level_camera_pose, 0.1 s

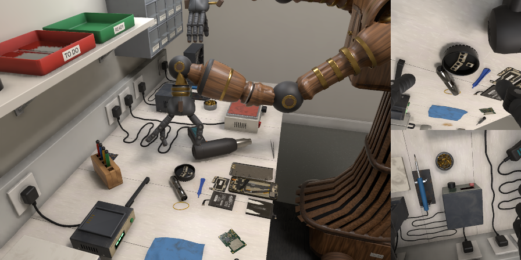R 13 331 1201, 4 99 -13, -32 -12 -94, 126, tips 0 -75 145, 23 74 147, 0 74 147, -23 74 147. L -60 555 792, -2 91 -42, 100 3 2, 88, tips 0 54 145, 23 -103 129, 0 -52 146, -23 -103 129. Camera 1402, -2 54 84, 100 3 0
R503583550504599487468488406126t500500500i500500500m500500500r500500500 L485639448498591458600503502088t500500500i500500500m500500500r500500500

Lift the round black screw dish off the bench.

L486644442498585448600503502089i500498498r500498498
